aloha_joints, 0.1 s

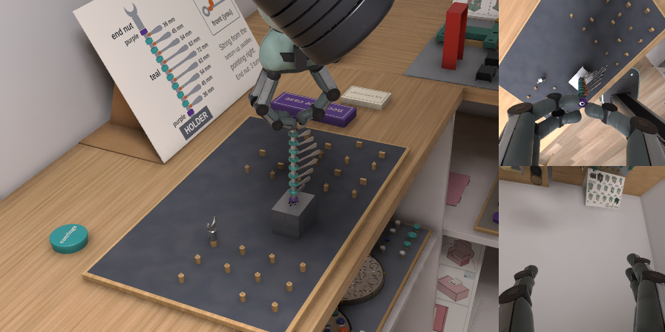R joints 103 138 133 -56 105 129, 102 -430 1647, 79 -46 -39, 52 85 5, 126, tips 0 -75 146, 12 74 147, -12 74 147. L joints -27 55 120 47 -82 104, 304 393 1009, 0 0 -100, -17 -98 0, 5, tips 0 12 129, 12 -11 130, -12 -7 130. Torso joints 938. Base. Camera -568 797 1537, 80 -30 -53, -38 -92 -5
[-0.473, 0.953, 2.087, 0.825, -1.428, 1.815, 0.04, 0.000, 0.012, 0.129, 0.012, -0.011, 0.130, -0.012, -0.007, 0.130, 1.793, 2.414, 2.325, -0.986, 1.840, 2.253, 1.00, 0.000, -0.075, 0.146, 0.012, 0.074, 0.147, -0.012, 0.074, 0.147, 0.938, 0.000, 0.000, 0.000]

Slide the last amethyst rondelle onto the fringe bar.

[-0.470, 0.933, 2.076, 0.808, -1.431, 1.801, 0.02, 0.000, 0.011, 0.128, 0.012, -0.010, 0.130, -0.012, -0.007, 0.130, 1.793, 2.414, 2.325, -0.986, 1.839, 2.253, 1.00, 0.000, -0.075, 0.146, 0.012, 0.074, 0.147, -0.012, 0.074, 0.147, 0.938, 0.000, 0.000, 0.000]
